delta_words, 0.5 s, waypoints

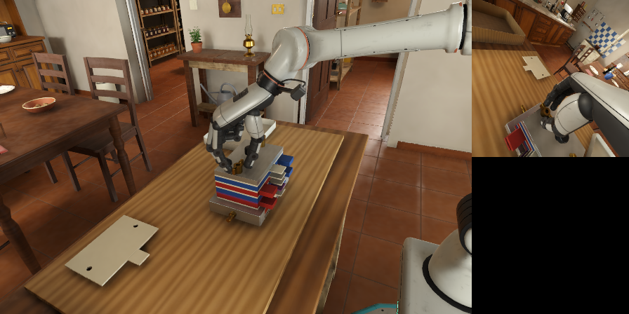R -16 395 627, 0 100 0, -100 0 -3, 28, tips 21 42 177, 34 91 178, 9 91 178, -14 57 94, -30 56 85. Base. Camera 566, -3 52 85, 100 5 0

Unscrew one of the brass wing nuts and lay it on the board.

R left 4 down 1 near 2 ccw 38 open 1t500500500i500500500m500500500l500500499 B500500500
